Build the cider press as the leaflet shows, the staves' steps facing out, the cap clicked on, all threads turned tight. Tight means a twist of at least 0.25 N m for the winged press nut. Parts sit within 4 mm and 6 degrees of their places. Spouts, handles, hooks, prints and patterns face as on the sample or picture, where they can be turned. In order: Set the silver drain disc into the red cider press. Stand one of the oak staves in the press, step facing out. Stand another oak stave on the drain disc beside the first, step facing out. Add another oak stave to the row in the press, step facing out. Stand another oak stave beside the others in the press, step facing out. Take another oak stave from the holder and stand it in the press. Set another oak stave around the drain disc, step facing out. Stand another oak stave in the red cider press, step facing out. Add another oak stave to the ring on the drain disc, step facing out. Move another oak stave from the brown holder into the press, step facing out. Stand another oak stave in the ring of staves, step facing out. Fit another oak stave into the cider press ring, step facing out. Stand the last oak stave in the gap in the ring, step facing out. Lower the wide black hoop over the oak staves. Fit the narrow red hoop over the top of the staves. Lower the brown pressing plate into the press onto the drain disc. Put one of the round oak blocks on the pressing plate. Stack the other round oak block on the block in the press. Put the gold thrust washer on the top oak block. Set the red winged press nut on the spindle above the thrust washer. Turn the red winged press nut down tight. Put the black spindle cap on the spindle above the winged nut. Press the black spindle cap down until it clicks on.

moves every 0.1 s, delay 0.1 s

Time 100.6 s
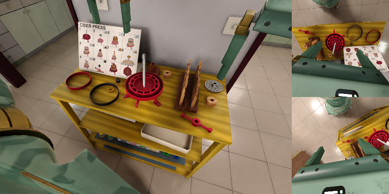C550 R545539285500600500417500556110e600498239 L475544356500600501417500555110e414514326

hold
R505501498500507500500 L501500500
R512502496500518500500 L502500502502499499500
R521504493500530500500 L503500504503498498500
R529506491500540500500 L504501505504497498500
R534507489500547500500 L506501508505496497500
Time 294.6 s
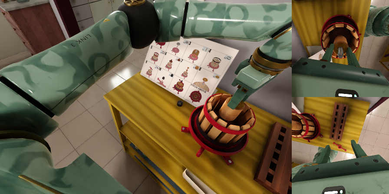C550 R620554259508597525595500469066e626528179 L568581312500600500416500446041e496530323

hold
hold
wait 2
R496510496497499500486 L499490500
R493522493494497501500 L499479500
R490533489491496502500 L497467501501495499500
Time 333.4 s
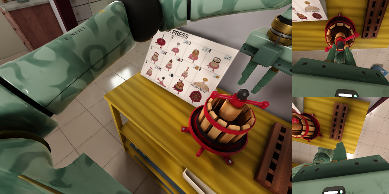C550 R620554259508597524595500469000e626527179 L568565313500600500553500415040e497525321

L499502499
L499505499
L500509500501500500500
L500512500
L500510499
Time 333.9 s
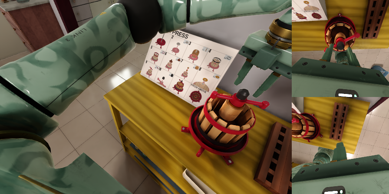C550 R620554259508597524595500469000e626527179 L568567313500600500553500415042e497526322

L499506500
L499503500
hold
hold
L500500499
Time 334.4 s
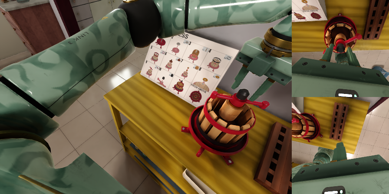C550 R620554259508597524595500469000e626527179 L568570312500600501553500415042e497529322

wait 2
L499500500500500500460
L499500500500500500460
L499499500500500499469
hold
L499499500500500500500
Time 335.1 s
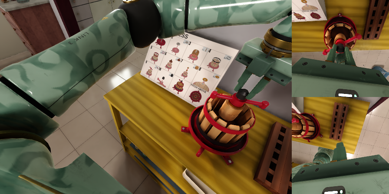C549 R620554259508597524595500469000e626527179 L568570312501600501553500415025e497529322

hold
hold
L499498500
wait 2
L499497500500500500535
hold
L499498500
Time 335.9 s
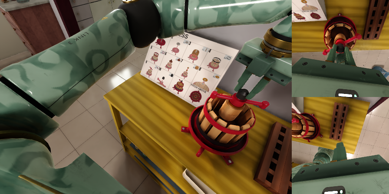C550 R620554259508597524595500469000e626527179 L568570312501600501553500415033e497529322

hold
L500496500
L500487499
L495478498
L487470498
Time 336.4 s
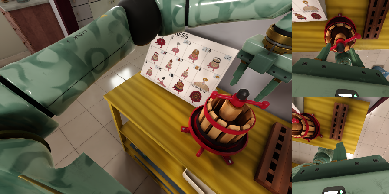C550 R620554259508597524595500469000e626527179 L568568312501600501553500415060e497527322

L476468501
L467471505
L461477511
L460485519e464494517
L462491523e464498516
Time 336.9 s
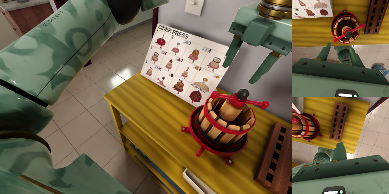C549 R620554259508597525595500469000e626527179 L555553314501600501553500415060e485518327

L466495522e467500513
L473497518
L482497512
L490499506
hold
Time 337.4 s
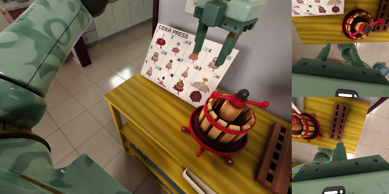C550 R620554259508597524595500469000e626527179 L539550325501600501553500415060e470517333

L499500500
hold
hold
R499500500500500500540
R500500500500500500540
R500500499500500500540
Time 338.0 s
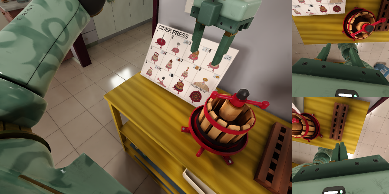C550 R620554259508597524595500469019e626527179 L538550325501600501553500415060e469517333

R500499499500500500520
hold
hold
hold
hold
